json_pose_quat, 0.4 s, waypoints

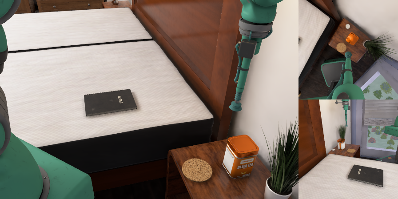R 552 -297 272, -1 1 -100, 0 -100 -1, 40. Camera -56 -382 674, 72 42 -55, 51 -86 0
{"arm": {"position": [0.552, -0.297, 0.272], "rotation": [0.003, -1.000, 0.000, 0.004], "gripper": 0.040}}

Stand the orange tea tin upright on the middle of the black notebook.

{"arm": {"position": [0.607, -0.334, 0.167], "rotation": [0.000, -1.000, 0.000, 0.000]}}
